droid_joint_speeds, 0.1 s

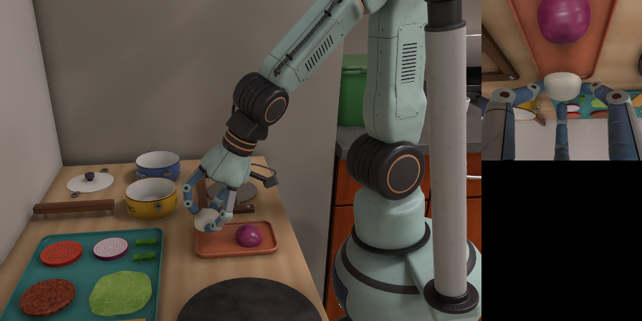R joints -24 -16 139 -31 26 -15, 328 104 63, 43 2 -90, 40 89 21, 45, tips 0 -37 146, 30 23 146, -15 9 141. Torso joints 175. Base. Camera 230 860 510, 3 -91 -40, -100 -3 -1

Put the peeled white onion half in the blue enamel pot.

[0.61, -0.18, -0.28, 0.56, 0.15, -0.91, 0.79, 0.000, 0.000, 0.000, 0.000, 0.000, 0.000, 0.000, 0.000, 0.000, 0.000, 0.000, 0.000, 0.00]
